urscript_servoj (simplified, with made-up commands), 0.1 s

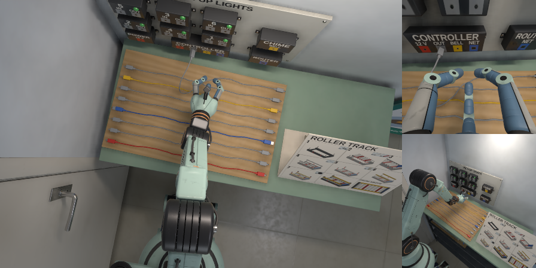R joints -5 25 120 13 -35 112, 615 21 994, 87 -5 -49, -29 -86 -43, 25, tips 0 -21 147, 17 10 146, -18 10 146. Torso joints 270. Base. Camera 347 27 2015, 8 -1 -100, 17 -98 2
servoj([-0.0807, 0.4319, 2.1004, 0.2273, -0.6038, 1.9547])
rq_move(210)
set_thumb([0.000, -0.021, 0.147])
set_index([0.017, 0.010, 0.146])
set_middle([-0.018, 0.010, 0.146])
set_torso([0.270])
set_base([0.000, 0.000, 0.0000])

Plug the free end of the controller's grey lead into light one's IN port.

servoj([-0.0971, 0.4199, 2.1080, 0.4541, -0.5985, 1.9004])
set_index([0.018, 0.010, 0.146])
set_base([0.000, 0.000, 0.0001])
